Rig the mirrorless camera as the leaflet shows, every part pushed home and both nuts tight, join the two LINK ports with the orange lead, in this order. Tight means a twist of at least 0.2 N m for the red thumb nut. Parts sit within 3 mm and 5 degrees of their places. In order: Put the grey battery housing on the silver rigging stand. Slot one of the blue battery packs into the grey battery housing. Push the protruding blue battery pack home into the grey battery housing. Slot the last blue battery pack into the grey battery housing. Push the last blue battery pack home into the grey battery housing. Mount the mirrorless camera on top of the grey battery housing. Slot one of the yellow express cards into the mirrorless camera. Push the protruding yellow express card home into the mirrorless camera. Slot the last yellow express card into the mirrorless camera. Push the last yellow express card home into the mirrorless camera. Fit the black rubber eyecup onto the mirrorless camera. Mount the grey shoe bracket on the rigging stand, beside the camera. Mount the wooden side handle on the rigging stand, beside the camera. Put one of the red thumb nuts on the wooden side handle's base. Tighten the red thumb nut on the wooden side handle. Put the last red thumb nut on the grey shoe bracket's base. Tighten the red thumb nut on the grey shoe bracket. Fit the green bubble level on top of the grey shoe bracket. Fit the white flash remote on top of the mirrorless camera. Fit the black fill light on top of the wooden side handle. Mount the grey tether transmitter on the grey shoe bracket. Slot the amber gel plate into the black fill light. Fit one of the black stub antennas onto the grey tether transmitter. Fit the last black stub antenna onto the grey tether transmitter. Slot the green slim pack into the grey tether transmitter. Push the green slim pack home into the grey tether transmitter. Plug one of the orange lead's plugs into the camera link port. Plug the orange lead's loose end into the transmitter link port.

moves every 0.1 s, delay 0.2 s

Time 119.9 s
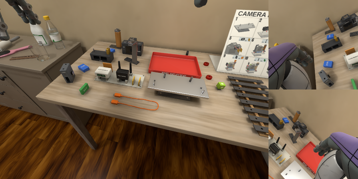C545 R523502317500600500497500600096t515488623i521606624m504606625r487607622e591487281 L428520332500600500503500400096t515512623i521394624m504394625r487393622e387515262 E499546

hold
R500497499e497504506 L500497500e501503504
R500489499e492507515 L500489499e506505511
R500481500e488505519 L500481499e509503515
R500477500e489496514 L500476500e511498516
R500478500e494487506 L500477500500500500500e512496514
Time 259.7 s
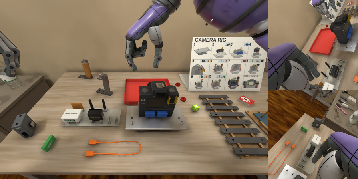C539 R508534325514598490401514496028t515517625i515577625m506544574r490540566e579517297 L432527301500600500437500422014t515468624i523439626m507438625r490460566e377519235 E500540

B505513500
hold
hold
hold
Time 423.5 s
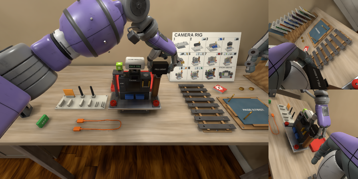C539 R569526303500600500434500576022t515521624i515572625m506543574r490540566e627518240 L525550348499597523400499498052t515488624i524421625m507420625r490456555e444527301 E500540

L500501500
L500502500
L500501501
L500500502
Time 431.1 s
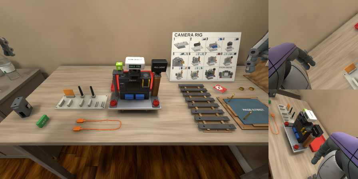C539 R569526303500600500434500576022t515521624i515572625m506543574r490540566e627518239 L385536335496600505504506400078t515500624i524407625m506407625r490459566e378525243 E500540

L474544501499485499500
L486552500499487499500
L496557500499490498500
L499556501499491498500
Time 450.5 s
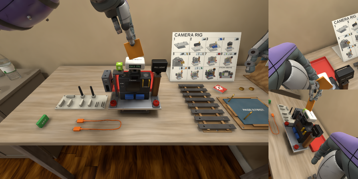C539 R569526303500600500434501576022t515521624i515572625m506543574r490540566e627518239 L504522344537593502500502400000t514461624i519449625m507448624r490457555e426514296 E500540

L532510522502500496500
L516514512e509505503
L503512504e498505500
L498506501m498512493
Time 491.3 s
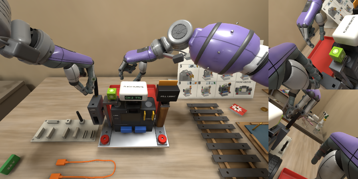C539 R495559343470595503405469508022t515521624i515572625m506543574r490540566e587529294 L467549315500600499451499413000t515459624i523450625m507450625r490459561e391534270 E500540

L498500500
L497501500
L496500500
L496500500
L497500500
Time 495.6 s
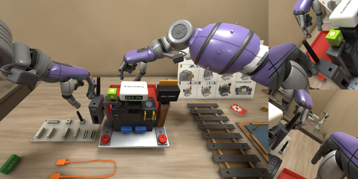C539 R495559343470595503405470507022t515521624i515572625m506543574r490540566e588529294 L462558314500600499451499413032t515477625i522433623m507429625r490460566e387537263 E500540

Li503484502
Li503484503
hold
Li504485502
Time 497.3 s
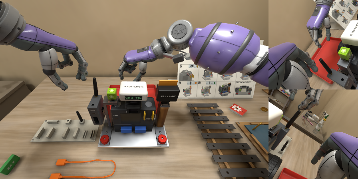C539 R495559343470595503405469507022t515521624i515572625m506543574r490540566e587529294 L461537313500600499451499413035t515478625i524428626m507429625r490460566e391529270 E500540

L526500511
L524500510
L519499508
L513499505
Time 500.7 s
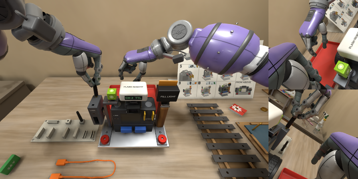C539 R495559343470595503405469508022t515521624i515572625m506543574r490540566e587529294 L472544319500600498451499413000t516460624i523452624m506445625r490460564e397532277 E500540

Li499504499m500508497
Lr500500497
hold
Lt501492497i498506498r500499497
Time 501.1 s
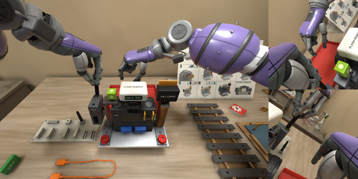C539 R495559343470595503405469508022t515521624i515572625m506543574r490540566e587529294 L472544319500600499451499413000t516456622i524450625m506450624r490460560e397532277 E500540

L500497500t502484493i497509496m500507496
L500493500t503478489i496513494m499510494
L500490500t504478489r500499499
L500490500t504479489m500510494r500499499
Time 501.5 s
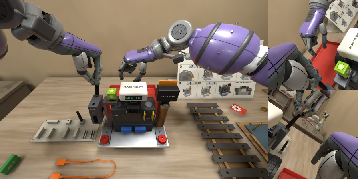C539 R495559343470595503405469508022t515521624i515572625m506543574r490540566e587529294 L472543319500600498451499413000t515454622i524451625m505451623r490459558e397531278 E500540

L500490500t504483490
L501489500t503486492i495509496r500499499
L500492500i495509495
L500496500t504487492m501503498
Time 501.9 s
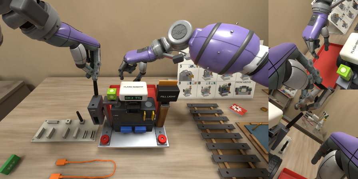C539 R495559343470595503405469508022t515521624i515572625m506543574r490540566e587529294 L472539319500600498451499413000t515443617i525456623m504458619r490458556e399529279 E500540

Lt505487492i495511494m501504498
Lt506487491i498513493
Lt505492496i499509496m500500501r499499498
Lt503496499i499506496m500499501r500499499
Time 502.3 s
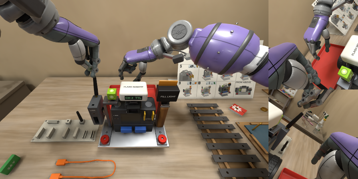C539 R495559343470595503405469508022t515521624i515572625m506543574r490540566e587529294 L472538319500600498451499413000t514441616i522456623m505459618r490457556e399529279 E500540

Lt501509505i502496499m500492504r500501504
Lt499523509i503486501m500482506r500503507
Lt498529509i503482501m500480505r500504508
Lt497528509i503484502m500481505r500502507
Lr500500505
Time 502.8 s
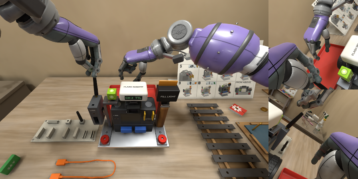C539 R495559343470595503405469508022t515521624i515572625m506543574r490540566e587529294 L472538319500600499451499413000t516442617i524451621m505454620r490459560e399529279 E500540

Lt497526507i503489503
Lt499510501i500497501m501497501
Lt500503499i498499501
Lt501500499m501500500
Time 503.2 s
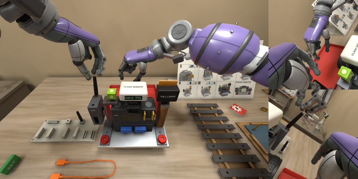C539 R495559343470595503405469508022t515521624i515572625m506543574r490540566e587529294 L472538319500600499451499413017t513469626i527437624m505437625r490460566e399529279 E500540

Li498501501
hold
L499500501m500501500
L496500502t501500500
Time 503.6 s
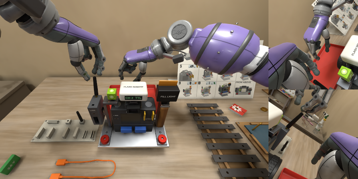C539 R495559343470595503405469508022t515521624i515572625m506543574r490540566e587529294 L472538319500600499451499413018t514469625i525437625m506437625r490460566e399529279 E500540

L494500502t501499500i499501501m501501501
L493499502
L493499502i499501500
L493500502
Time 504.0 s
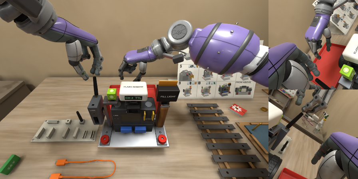C539 R495559343470595503405469508022t515521624i515572625m506543574r490540566e587529294 L470537319500600499451499413017t514469625i524437626m506438626r490460566e398529278 E500540

L494501502
L497500501
hold
hold
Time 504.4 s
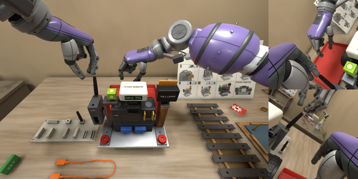C539 R495559343470595503405469508022t515521624i515572625m506543574r490540566e588529294 L468537320500600499451499413016t514468625i524438625m507438626r490460566e396529277 E500540

hold
L502503501
L503505501
L502505500
L500503500
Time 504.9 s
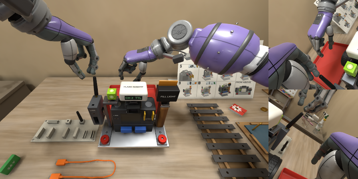C539 R495559343470595503405469508022t515521624i515572625m506543574r490540566e587529294 L468538320500600499451499413016t514468625i524438625m507438626r490460566e397530277 E500540

L500503500
L500502500
hold
hold
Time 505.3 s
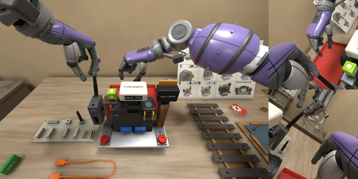C539 R495559343470595503405469508022t515521624i515572625m506543574r490540566e587529294 L468539320500600499451499413016t514468625i524438625m507438626r490460566e397530277 E500540

L499501498i500499500
L498501497
L497502497
L497502497
L497502496i500501500
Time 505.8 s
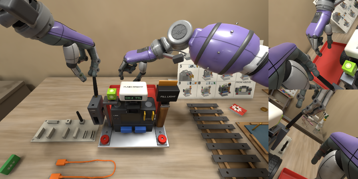C539 R495559343470595503405469508022t515521624i515572625m506543574r490540566e587529294 L468539320500600499451499413016t514469625i524437625m507438626r490460566e396530276 E500540

L497502496
L498504498
L499505499
hold
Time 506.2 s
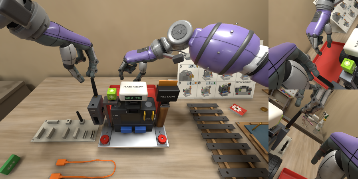C539 R495559343469595503405469508022t515521624i515572625m506543574r490540566e587529294 L467539318500600499451499413016t514469625i523438625m507438626r490460566e395531275 E500540

Li501498501
hold
Li501497502
hold
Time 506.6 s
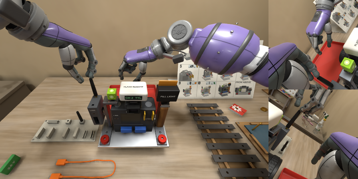C539 R495559343470595503405469508022t515521624i515572625m506543574r490540566e587529294 L467540318500600499451500413015t514469625i523440624m507438626r490460566e395531275 E500540

L500506500i501496502
L500507500e498500498
L501509499i500496501
L500509499i500496501
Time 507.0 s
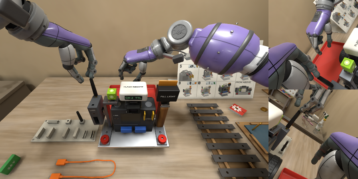C539 R495559343470595503405469507022t515521624i515572625m506543574r490540566e587529294 L467540319501600499451500413015t514469625i524439626m507438626r490460566e394530274 E500540

L500509499i500496501
L500509500
hold
hold
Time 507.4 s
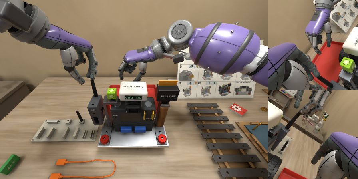C539 R495559343470595503405469507022t515521624i515572625m506543574r490540566e587529294 L467541318501600500451500413016t514469625i523438626m507438626r490460566e394531274 E500540

hold
L499507498
L498508498
Li501497500
hold
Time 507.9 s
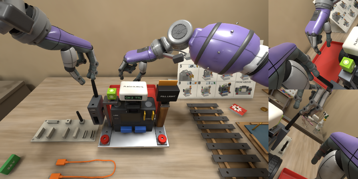C539 R495559343469595503405469507022t515521624i515572625m506543574r490540566e587529294 L467541318501600500451500413016t514469625i523437626m507438626r490460566e394531274 E500540

L499506499
L499503499i501497501
L499501499
L499498499
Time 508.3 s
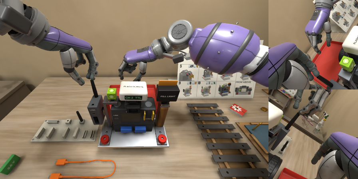C539 R495559343470595503405469508022t515521624i515572625m506543574r490540566e587529294 L467541318501600500451500413016t514469625i524437625m507438626r490460566e394531273 E500540

L499495500
L500493500i500500501
L500495500i500502500
Li499503500
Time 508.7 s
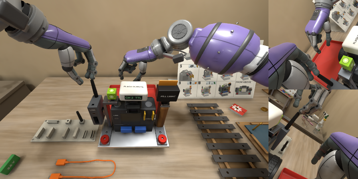C539 R495559343470595503405469508022t515521624i515572625m506543574r490540566e587529294 L466540318500600499451499413018t514468625i525435626m507438626r490460566e394530274 E500540

Li499502499
L500500500
R502499499 L500498500
R510495495499503499500 L500489500
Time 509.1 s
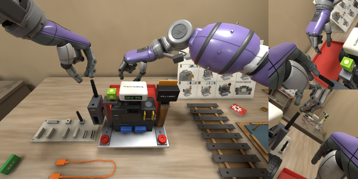C539 R495559343470595503405469507022t515521624i515572625m506543574r490540566e587529294 L466539318500600499451499413016t514468625i524437626m507438626r490460566e394529274 E500540

R520490489499506498500e520487488 L500477500
R532485482498510497500e531481479 L501466500
R540480477498512496500 L501462499
R544479476497513495500 L501474499
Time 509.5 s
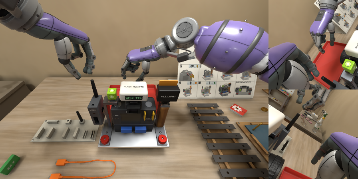C539 R501556340472596503405471513022t515521624i515572625m506543574r490540566e596525289 L466533318500600498451499413016t514468625i523437625m507438626r490460566e397525276 E500540

R545478475497514495500 L500489500
R544480476497513495500
R544479476497513495500e528488462
R545479476497513495500e524488462
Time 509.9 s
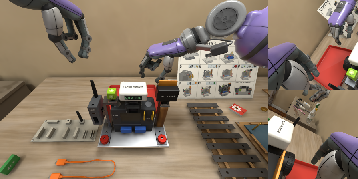C539 R519548330479598505408478532022t515521624i515572625m506543574r490540566e610519275 L466524318500600498451499413016t514468625i523437625m507438626r490460566e398522278 E500540

R545478475497513495500
R544478475497513495500
R543479476496513495500
R544479477496513494500
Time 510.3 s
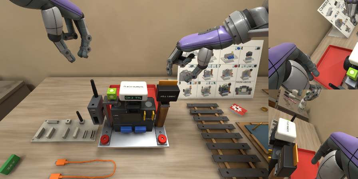C539 R538539320486599505415486550022t515521624i515572625m506543574r490540566e620516259 L466524318500600498451499413016t514468625i523437625m507438626r490460566e398522278 E500540

R544479477497513494500
R544479476497513495500
R542479477497513495500
R534483482497510496500
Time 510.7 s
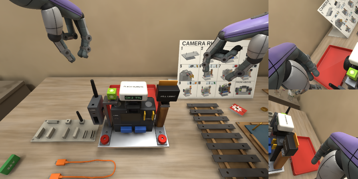C539 R557530310494600503425494566022t515521624i515572625m506543574r490540566e625517246 L466524318500600498451499413016t514468625i523437625m507438626r490460566e398522278 E500540

R524488488498507497500
R513494494
R504498498
hold
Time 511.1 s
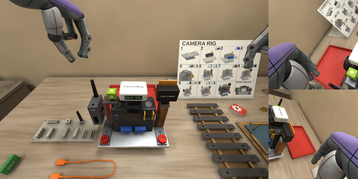C539 R570524303499600501435499576022t515521624i515572625m506543574r490540566e627518240 L466524318500600498451499413016t514468625i523437625m507438626r490460566e398522278 E500540

hold
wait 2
B498500504
B493501516
B486503532
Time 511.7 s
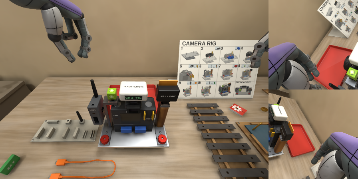C539 R570524303499600500435499576022t515521624i515572625m506543574r490540566e627518240 L466524318500600499451499413016t514468625i523437625m507438626r490460566e398522278 E500540

B479504548
B473504561
B470505569
B468505572
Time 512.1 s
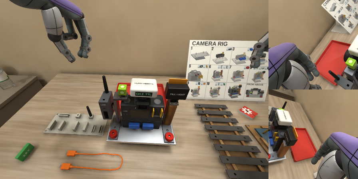C539 R570524303499600500435500576022t515521624i515572625m506543574r490540566e626518242 L466524318500600498451498413016t514468625i523437625m507438626r490460566e397522274 E500540

B469505571
B472504564
B478503551
B485502536
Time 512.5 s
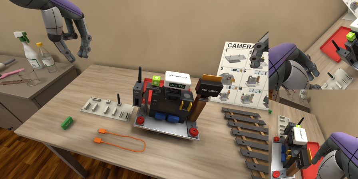C539 R570524303500600500435500576022t515521624i515572625m506543574r490540566e626518242 L466524318500600499451499413016t514468625i523437625m507438626r490460566e397522275 E500540

B492501520
hold
hold
hold
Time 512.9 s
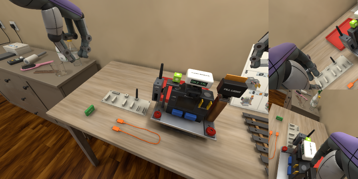C539 R570524303500600500435499576022t515521624i515572625m506543574r490540566e627518240 L466524318500600499451499413016t514468625i523437625m507438626r490460566e399522279 E500540

hold
hold
L503507504500496494500t501503500i500497500m500497500
L507516509501492488500t501504500i500496500m500496500
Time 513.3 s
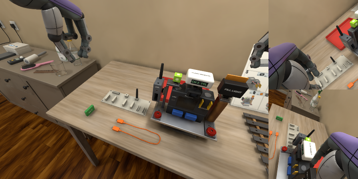C539 R570524303499600500435499576022t515521624i515572625m506543574r490540566e627518240 L466524318500600499451499413016t514468625i523437625m507438626r490460566e398522278 E500540

L511526514502488481500
L513532518502486476500t500502500
L515535519502484474500
L515536519502483474500
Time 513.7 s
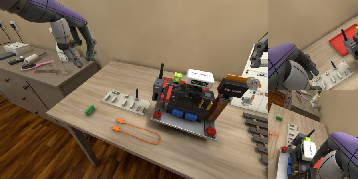C539 R570524303499600500435499576022t515521624i515572625m506543574r490540566e627518240 L470531322519598502463509408023t515472625i523434625m507434626r490460566e394532274 E500540

L516535518502484474500
L516536518502484474500
L517538518502484474500
L517537518502483474500
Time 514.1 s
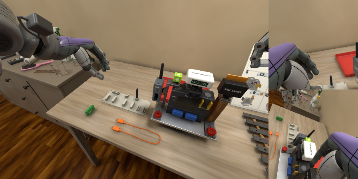C539 R570524303499600500435499576022t515521624i515572625m506543574r490540566e627518240 L478545331552584513491520402024t515472625i524433625m507434626r490460566e391547267 E500540

L517537517502483474500
L517537518503483474500
L518538518503483474500
L519538518502483473500
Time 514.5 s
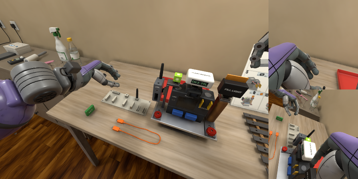C539 R570524303499600500435499576022t515521624i515572625m506543574r490540566e627518240 L486560339574560530522521405024t515472625i524433625m507434626r490460566e398567261 E500540

L519538518502483473500e558564472
L518539518502483474500
L516539516502485478500
L514539513501488483500
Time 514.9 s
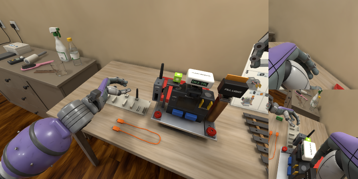C539 R570524303499600500435499576022t515521624i515572625m506543574r490540566e627518240 L494574347582528550549510413024t515472625i524433625m507434626r490460566e420593251 E500540

L509531507501492490500
L503521503
L500510501
hold
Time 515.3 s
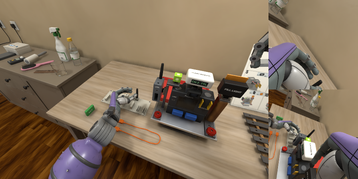C539 R570524303499600500435499576022t515521624i515572625m506543574r490540566e627518240 L498587351578510561562500421024t515472625i524433625m507434626r490460566e440603240 E500540

hold
L500500500
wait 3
L500500501
hold
hold
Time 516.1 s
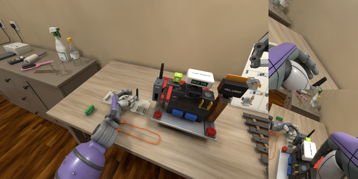C539 R570524303499600500435499576022t515521624i515572625m506543574r490540566e627518240 L498589352578510562562500422024t515472625i524433625m507434626r490460566e440603240 E500540

hold
L503498504e498498507
L506495508e501498511
L509493512
L510492514
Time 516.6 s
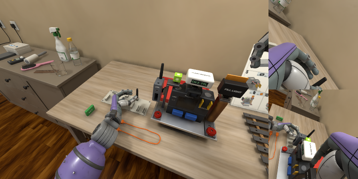C539 R570524303499600500435499576022t515521624i515572625m506543574r490540566e627518240 L499588353578510562562501422024t515472625i524433625m507434626r490460566e440603243 E500540

L509494514
L508499512
L505506506
L502510502
